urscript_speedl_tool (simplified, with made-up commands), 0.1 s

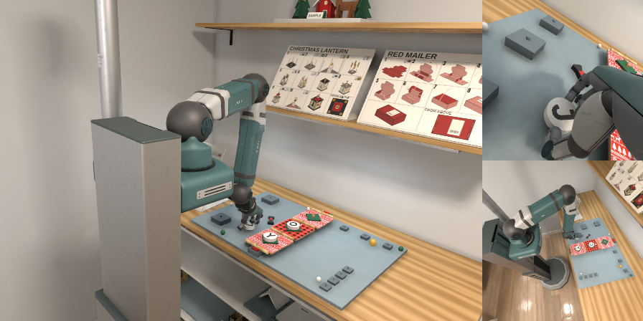R 66 681 1272, -17 97 18, 75 0 67, 28, tips 16 17 107, 17 75 107, 6 45 64. Base. Camera 1582, 2 30 95, 100 -5 0

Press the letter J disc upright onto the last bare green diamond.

speedl(in_tool([-0.009, -0.001, 0.023, 0.00, 0.00, 0.00]), a=5)
rq_move(221)
set_thumb([0.000, 0.000, 0.000])
set_index([0.000, 0.000, 0.000])
set_middle([0.000, 0.000, 0.000])
set_base([0.000, 0.000, 0.00])
